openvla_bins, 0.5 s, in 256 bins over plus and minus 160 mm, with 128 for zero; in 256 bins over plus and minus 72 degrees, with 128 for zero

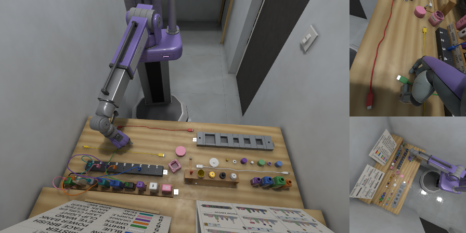R -293 126 962, -28 20 94, 79 60 11, 17, tips 18 26 104, 16 79 108, 7 37 87, -8 32 78, -18 32 70. Base. Camera 891, -2 -55 -83

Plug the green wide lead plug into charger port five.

125 128 132 112 165 114 34 128 128 128 129 123 126 128 128 128 128 128 128 128 128 128 128 128 128
